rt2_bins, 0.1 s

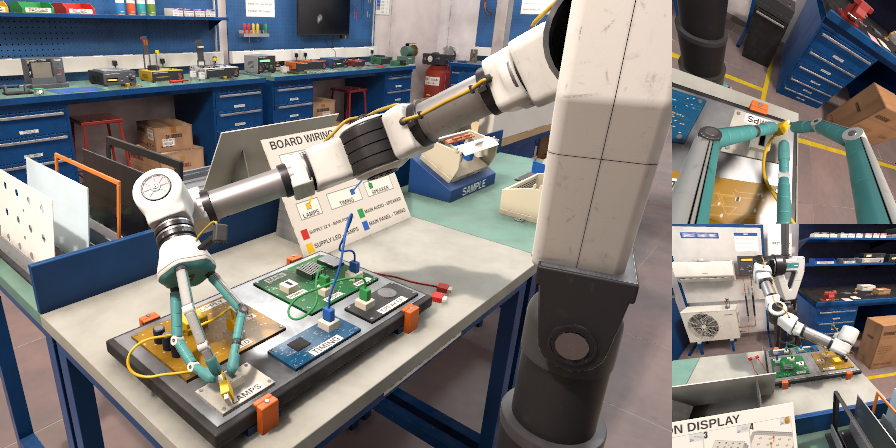R 419 118 933, -67 45 -59, 52 85 5, 19, tips 0 -16 200, 14 8 199, -13 8 199. Base. Camera 36 580 1377, 39 -84 -37, -90 -43 2

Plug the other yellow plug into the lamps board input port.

0 126 129 126 129 127 128 227 128 128 128 128 128 128 128 128 128 128 128 128
